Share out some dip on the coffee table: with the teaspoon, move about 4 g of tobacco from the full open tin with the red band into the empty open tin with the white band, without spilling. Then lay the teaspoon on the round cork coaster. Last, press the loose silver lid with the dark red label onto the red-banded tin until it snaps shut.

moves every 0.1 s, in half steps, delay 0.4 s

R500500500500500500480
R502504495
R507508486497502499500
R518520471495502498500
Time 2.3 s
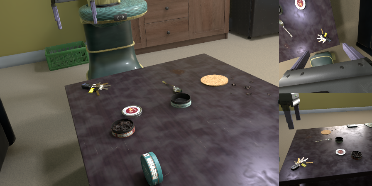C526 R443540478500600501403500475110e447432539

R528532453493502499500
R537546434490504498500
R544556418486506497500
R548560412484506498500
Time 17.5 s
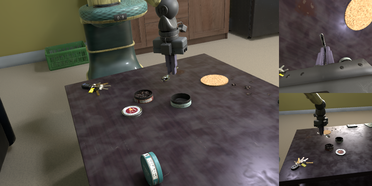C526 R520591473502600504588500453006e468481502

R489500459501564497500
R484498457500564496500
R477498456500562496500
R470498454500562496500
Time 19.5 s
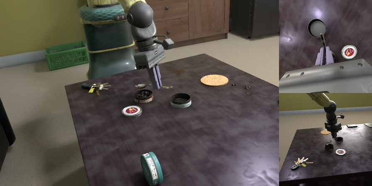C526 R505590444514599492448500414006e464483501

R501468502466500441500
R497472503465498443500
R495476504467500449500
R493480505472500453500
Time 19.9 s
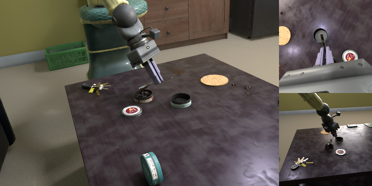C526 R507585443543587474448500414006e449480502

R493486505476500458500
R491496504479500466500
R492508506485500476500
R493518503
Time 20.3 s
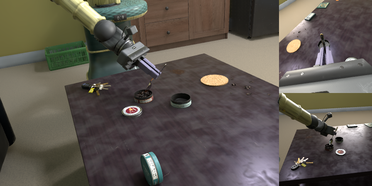C526 R507580443569559458448500415006e416497505

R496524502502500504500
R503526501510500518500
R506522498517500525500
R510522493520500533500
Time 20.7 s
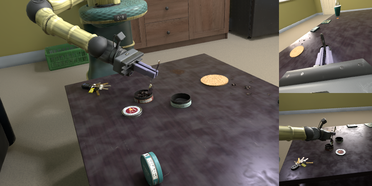C526 R505580444581533451448500415006e399528515

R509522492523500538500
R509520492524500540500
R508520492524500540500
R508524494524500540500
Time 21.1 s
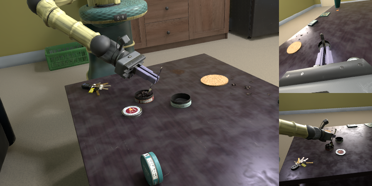C526 R505584444577544453448500414006e404520511

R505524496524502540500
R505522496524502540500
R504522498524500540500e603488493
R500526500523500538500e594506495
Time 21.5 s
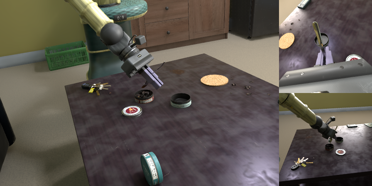C526 R507589443561571464449500414004e427495502

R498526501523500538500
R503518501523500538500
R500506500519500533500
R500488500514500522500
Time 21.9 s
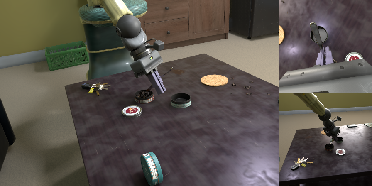C526 R508595442533592480448500414004e451487499

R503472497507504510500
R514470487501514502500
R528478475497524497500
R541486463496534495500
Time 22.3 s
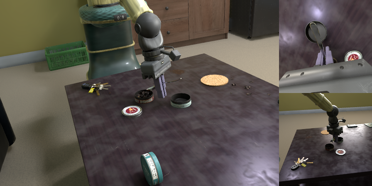C526 R508598442509599494448500414004e469492499

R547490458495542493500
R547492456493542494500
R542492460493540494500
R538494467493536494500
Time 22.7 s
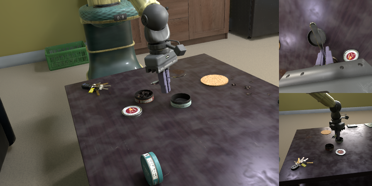C526 R513592438507600494437500422004e474492500

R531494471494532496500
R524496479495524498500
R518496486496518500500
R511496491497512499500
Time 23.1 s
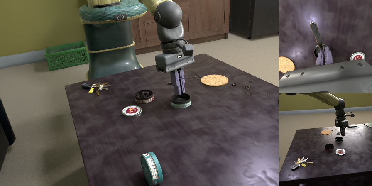C526 R522591430508599488418500442004e483501501

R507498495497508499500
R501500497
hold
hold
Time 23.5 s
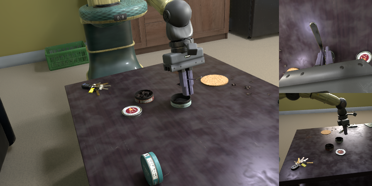C526 R527590425507598483409500460004e489508502

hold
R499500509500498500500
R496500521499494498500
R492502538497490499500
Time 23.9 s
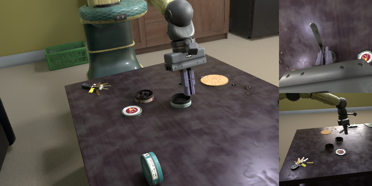C526 R528590425507598482407500463004e490509503

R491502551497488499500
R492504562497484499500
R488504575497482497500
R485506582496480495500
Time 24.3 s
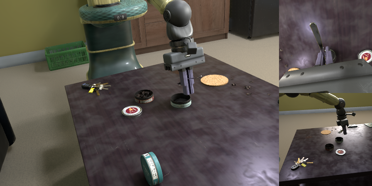C526 R528590427508598482408500461004e489504502

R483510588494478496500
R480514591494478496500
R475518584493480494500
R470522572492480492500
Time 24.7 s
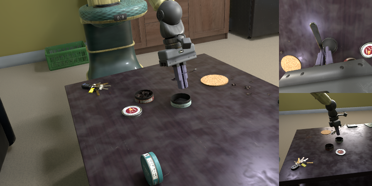C526 R526591440511597480413500451004e486486505

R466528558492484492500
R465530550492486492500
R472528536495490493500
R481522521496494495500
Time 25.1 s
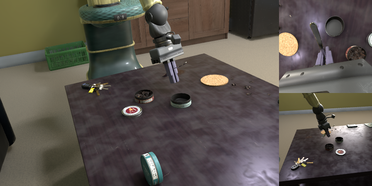C526 R520595460520595476423500436004e483473509

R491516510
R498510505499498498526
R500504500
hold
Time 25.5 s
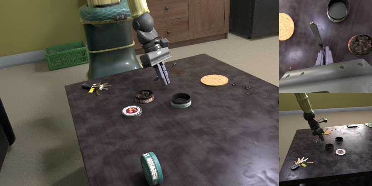C526 R514600469526593473429500429004e481473508

R500500500
R500500500501500502500
R506492493508500509500
R512480486517500519500
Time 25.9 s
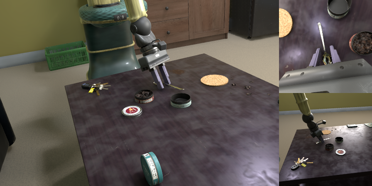C526 R513603470528592473430500428030e480474507

R514472481524500527500
R517468478529500531500
R516468482527502528500e523518499
R513476490522500521500
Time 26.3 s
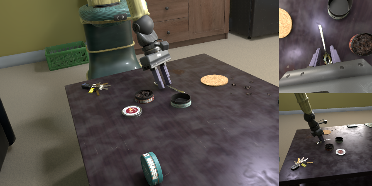C526 R514602469524594477430500428030e480474508

R509486496514500513500
R501494497
hold
hold
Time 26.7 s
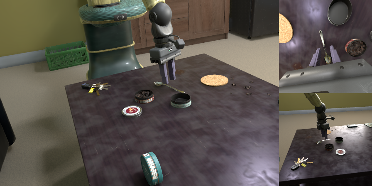C526 R517595466504600496430500428030e482476507

hold
R502506499
R502514499500498500500
R504528500
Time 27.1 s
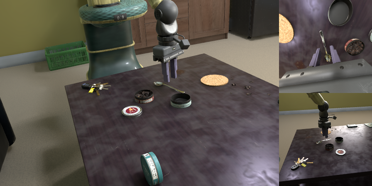C526 R518594465500600500430500428030e484478507

R506536499500498500500
R504536500
R502528499
R501518497
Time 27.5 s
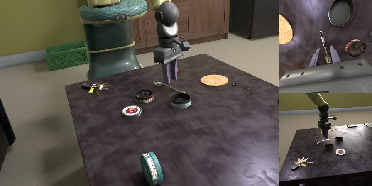C526 R518596465500600500431500428030e484479507

R500510500
hold
hold
R500500500500498500470
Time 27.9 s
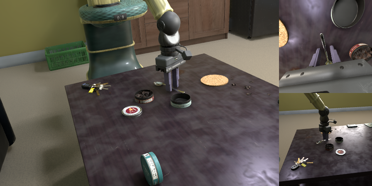C526 R519603465500600500431500427030e486485505

hold
hold
hold
hold
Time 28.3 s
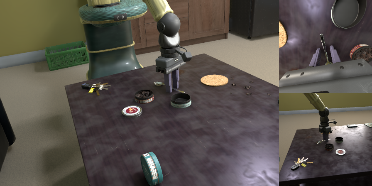C526 R519604465500600500431500427030e486486505

hold
R497490499
R497474497
R493454490499500498500
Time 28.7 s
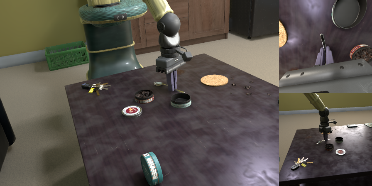C526 R519604465500600500432500427006e486486505

R487442479497502499500
R469450457496502495500
R455468434492500492500
R444484419491502489500
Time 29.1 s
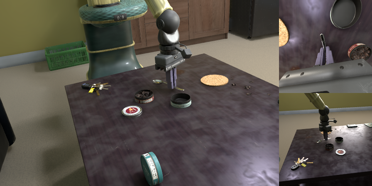C526 R519601464500600500432500427006e486484505

R445492421489502489500
R457498440492502491500
R476500464494500496500
R488498483
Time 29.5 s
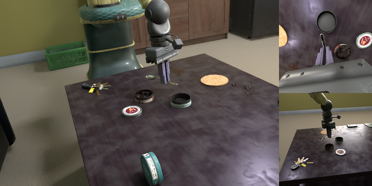C526 R512591455503600497431500427006e478479505

R496498495499500498500
hold
R500500500500500500500
hold
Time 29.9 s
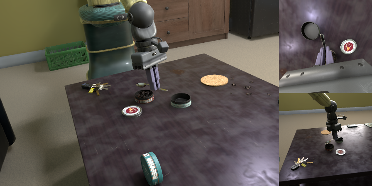C526 R503590442510599491430500428006e468483501

R502496499496500495500
R504490498490500491500
R505484496481500482500
R508478494475500472500
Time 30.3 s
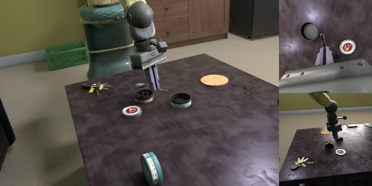C526 R503590441510599490430500428006e467483501

R508474492467500464500
R507470495460500458500
R504470498457500455500
R501470502457498455500
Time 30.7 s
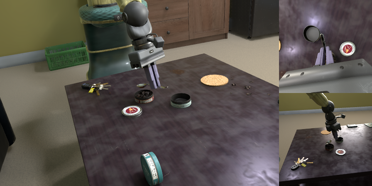C526 R504589441517597483430500428006e464480502

R498474505457498455500
R494478507457500455500e397572498
R494484507461500460500e413580500
R495488509469500468500e427582503
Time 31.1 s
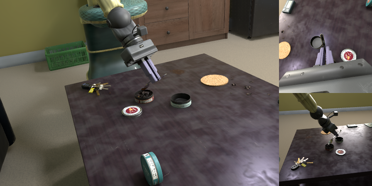C526 R505582440547576455430500428006e447476503

R496494506477500477500e451564503
R497498503486500487500
R499500503494498492500
hold
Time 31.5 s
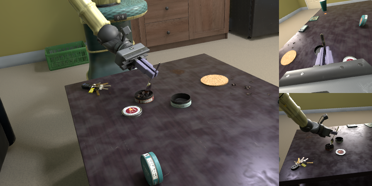C526 R504578441563547438430500428006e426489503

R500500500500500500500
hold
hold
R497508499
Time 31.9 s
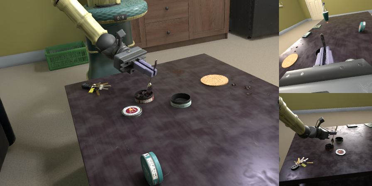C526 R503577442568531434430500428006e419498504

R497518497501500502500
R496522500504500505500
R498522501508500509500
R501520497516500517500
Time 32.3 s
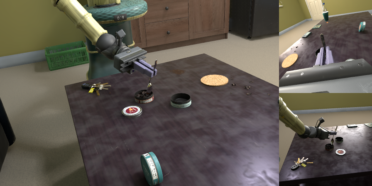C526 R503577442568531434430500428006e419499504

R508520492524500525500
R511522489530500531500
R509522490531502532500
R507522491531502532500
